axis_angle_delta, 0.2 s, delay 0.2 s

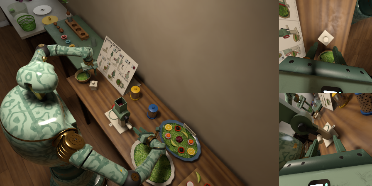R 459 -238 119, -1 94 -33, 78 -20 -59, 50. L 438 318 155, -2 -8 -100, -98 19 1, 50. Base. Camera 72 -656 1275, 40 45 -80, 79 -61 5

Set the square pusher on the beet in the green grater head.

right position: 0.0 0.0 0.0; rotation: -0.03 -0.36 0.93 0.1
left position: -0.2 -0.7 -5.7; rotation: -0.68 -0.19 -0.71 0.7
base: 0.0 0.0 0.0
